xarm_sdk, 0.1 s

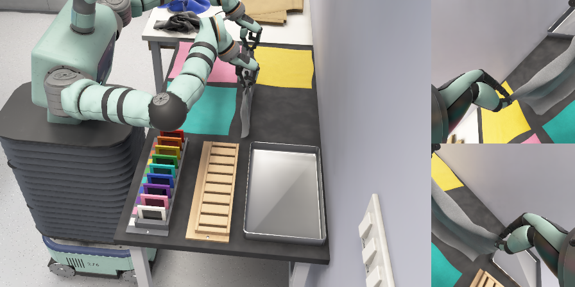R 574 -48 183, 0 0 -100, 100 0 0, 0, tips 13 34 104, 14 45 104, 5 38 53. L 576 150 183, 0 0 -100, -100 -1 0, 0, tips 12 -32 104, 14 -44 104, 5 -38 52. Base. Camera 597 -1111 973, -8 71 -70, 99 10 0
right.set_servo_cartesian([574.3, -48.1, 183.1, -179.8, 0.3, 90.2])
right.set_gripper_position(0)
right.move_thumb(12.8, 33.6, 103.6)
right.move_index(13.8, 45.5, 104.4)
right.move_middle(5.4, 38.1, 52.7)
left.set_servo_cartesian([575.7, 149.6, 183.3, 179.8, 0.1, -89.7])
left.set_gripper_position(0)
left.move_thumb(12.1, -31.6, 103.5)
left.move_index(14.4, -43.5, 103.6)
left.move_middle(5.1, -38.0, 52.3)
base.move(0.0, 0.0, 0.0)

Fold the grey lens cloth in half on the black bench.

right.set_servo_cartesian([590.0, -48.4, 167.9, -180.1, 0.2, 90.1])
right.move_thumb(13.6, 41.7, 100.5)
right.move_index(15.0, 37.6, 101.1)
right.move_middle(5.3, 38.1, 52.5)
left.set_servo_cartesian([591.3, 149.3, 167.8, 180.0, 0.1, -89.7])
left.set_gripper_position(6)
left.move_thumb(13.7, -39.0, 100.8)
left.move_index(15.2, -38.3, 101.5)
left.move_middle(5.1, -37.3, 53.1)
